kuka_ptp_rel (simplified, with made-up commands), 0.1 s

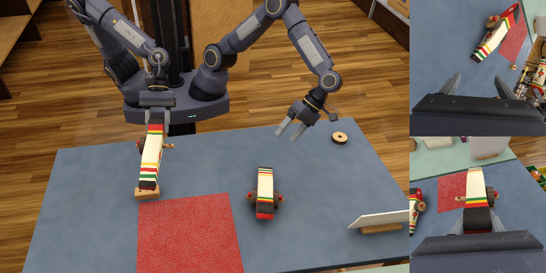R joints -32 21 10 116 -76 52 98, 471 -59 1005, 69 -13 -71, -17 -98 1, 48. L joints 37 28 4 83 22 70 -24, 480 369 923, 21 -61 -76, 27 -71 65, 80. Torso joints 457. Base. Camera 1282 38 1717, -73 5 -69, 11 99 -5

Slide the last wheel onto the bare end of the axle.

R: GRIP(37.8)
L: PTP_REL {A1 0.18, A2 -1.09, A3 -1.97, A4 0.56, A5 -2.33, A6 -3.44, A7 0.74}
